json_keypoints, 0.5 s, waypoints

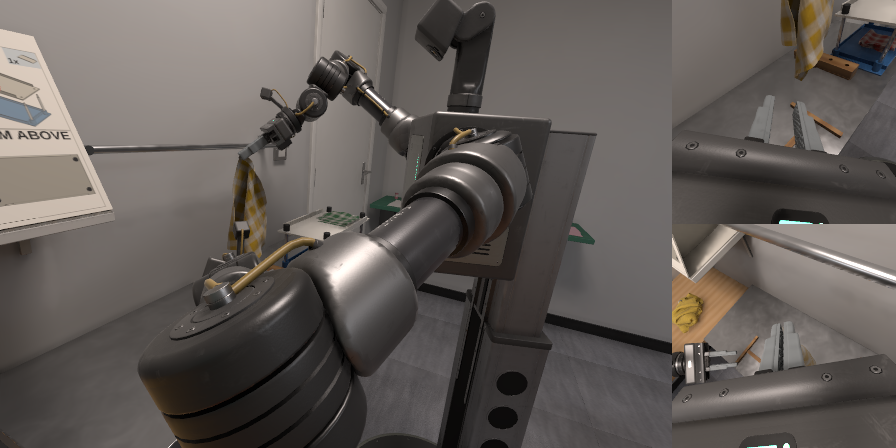R 533 -67 412, 70 37 -61, 46 -89 0, 2. L 482 127 185, 44 -83 -36, -89 -33 -31, 24. Base. Camera 216 726 487, 10 -96 -28, -99 -12 7
{"right": {"points": [449.3, -110.7, 485.4, 528.2, -56.8, 412.0, 538.6, -76.7, 412.1]}, "left": {"points": [430.0, 226.3, 228.0, 462.5, 119.8, 178.2, 501.9, 134.6, 191.9]}, "base": [0.0, 0.0, 0.000]}

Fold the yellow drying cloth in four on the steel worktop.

{"right": {"points": [449.5, -111.1, 485.3, 528.2, -56.8, 411.9, 539.0, -77.3, 411.9]}, "left": {"points": [444.7, 227.1, 199.8, 464.0, 107.7, 183.7, 505.6, 122.2, 186.9]}, "base": [0.0, 0.0, 0.001]}
